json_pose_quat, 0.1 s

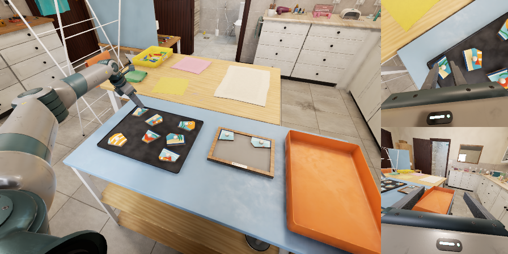R 339 -449 273, 93 36 -7, 36 -93 -3, 128. L 727 642 64, 36 -14 -92, -33 -94 1, 38. Base. Head 26 43. Camera 127 38 637, 66 32 -68, 44 -90 0
{"right": {"position": [0.339, -0.449, 0.273], "rotation": [0.134, -0.722, -0.125, -0.668], "gripper": 0.128}, "left": {"position": [0.727, 0.642, 0.064], "rotation": [0.039, 0.966, -0.164, 0.194], "gripper": 0.038}, "base": [0.000, 0.000, 0.000], "head": [0.453, 0.744]}

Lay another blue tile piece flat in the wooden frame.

{"right": {"rotation": [0.135, -0.721, -0.124, -0.668]}, "left": {"position": [0.726, 0.651, 0.051], "rotation": [0.034, 0.968, -0.157, 0.195]}, "head": [0.450, 0.744]}
